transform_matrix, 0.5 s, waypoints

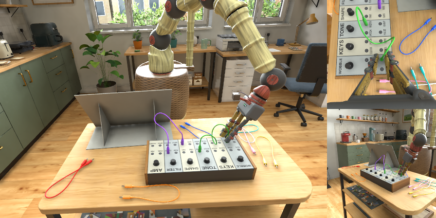R 586 267 93, 0 -47 -88, -100 0 0, 18. Base. Camera 1210 -8 576, -88 1 -48, 3 100 -4
matrix: -0.001 -1.000 -0.003 0.586 -0.880 0.002 -0.474 0.267 0.474 0.002 -0.880 0.093; gripper: 0.018
base: 0.000 0.000 0.000

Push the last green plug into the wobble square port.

matrix: -0.001 -1.000 -0.001 0.586 -0.885 0.001 -0.467 0.267 0.467 0.000 -0.885 0.094
